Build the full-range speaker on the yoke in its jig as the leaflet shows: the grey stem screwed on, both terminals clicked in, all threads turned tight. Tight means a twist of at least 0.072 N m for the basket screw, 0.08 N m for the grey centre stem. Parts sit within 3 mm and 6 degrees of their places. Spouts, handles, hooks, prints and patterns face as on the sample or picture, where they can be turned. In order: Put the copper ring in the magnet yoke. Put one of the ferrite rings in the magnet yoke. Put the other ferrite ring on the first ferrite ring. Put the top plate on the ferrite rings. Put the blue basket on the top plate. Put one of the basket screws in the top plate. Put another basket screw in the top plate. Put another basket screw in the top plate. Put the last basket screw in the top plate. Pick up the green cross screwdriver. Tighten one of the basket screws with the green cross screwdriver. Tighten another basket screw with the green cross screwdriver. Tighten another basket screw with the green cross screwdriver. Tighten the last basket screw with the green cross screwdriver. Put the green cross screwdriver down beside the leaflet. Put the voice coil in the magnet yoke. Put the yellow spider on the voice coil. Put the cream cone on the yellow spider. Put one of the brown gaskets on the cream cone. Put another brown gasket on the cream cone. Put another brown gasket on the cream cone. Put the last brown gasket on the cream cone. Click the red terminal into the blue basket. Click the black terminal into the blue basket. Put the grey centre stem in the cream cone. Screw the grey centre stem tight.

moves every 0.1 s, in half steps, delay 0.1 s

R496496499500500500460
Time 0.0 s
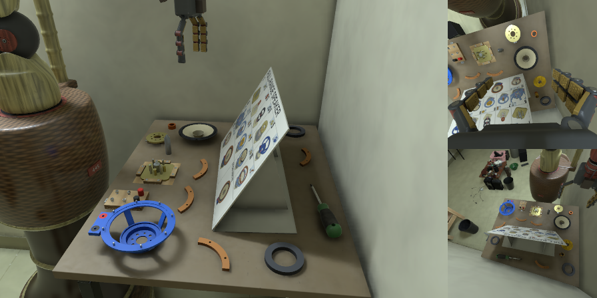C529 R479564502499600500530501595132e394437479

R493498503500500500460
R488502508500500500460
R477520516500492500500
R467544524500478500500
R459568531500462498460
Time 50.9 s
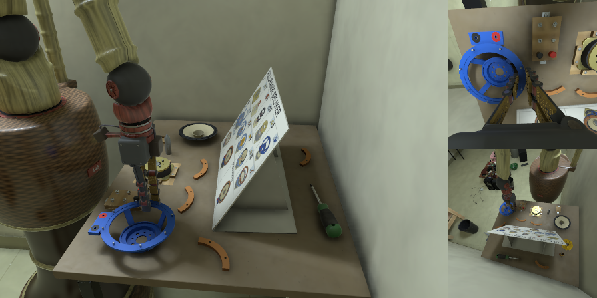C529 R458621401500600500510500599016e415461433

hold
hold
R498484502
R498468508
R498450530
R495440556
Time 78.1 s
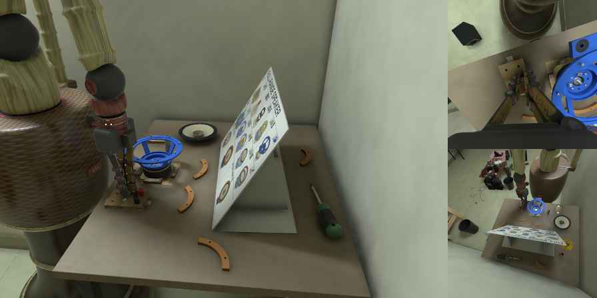C529 R439626423500600500536500593008e413457440

hold
hold
hold
R498496500
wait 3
R498488502
R498478502
R498468500
R498462502
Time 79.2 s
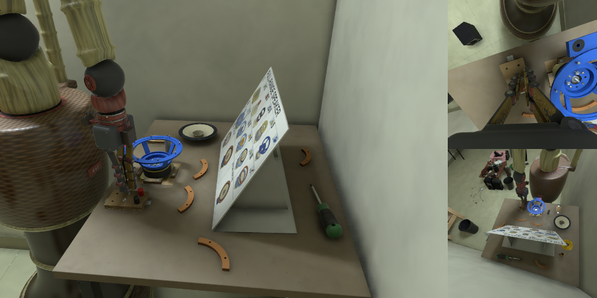C529 R439623423500600500535500593008e410455442

R499444504
R503426507
R509414518
R517414530502496500500
R523434537502476500500
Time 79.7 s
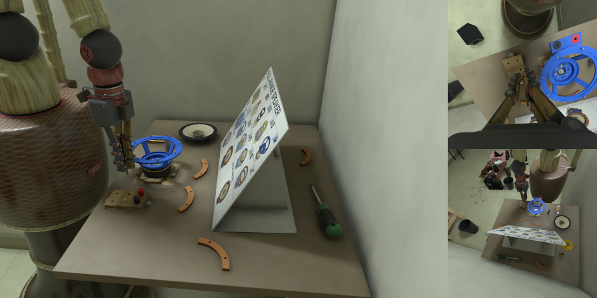C529 R441605426500600500535500594008e398444452

R529460542502454500500
R535482551502440502500
R539494560500434500500
R541506565500430500500
R539512564502432498500
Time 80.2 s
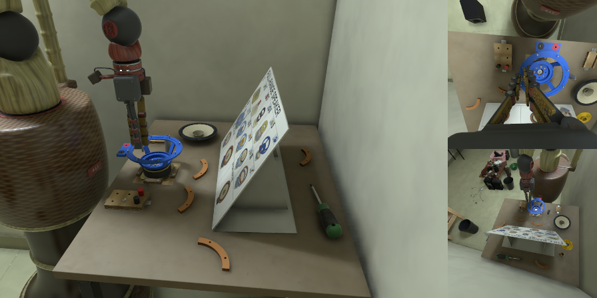C529 R450601440499600499486501599008e398443459

R536520558502440498500
R531528549502454498500
R522548535502474500500
R512564521502490500500
R502560509
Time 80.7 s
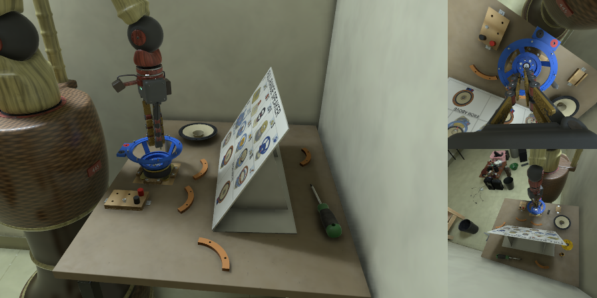C529 R457611451498600500454499589008e411449461

R498542502
R496518499
hold
R498498500500500498500
hold
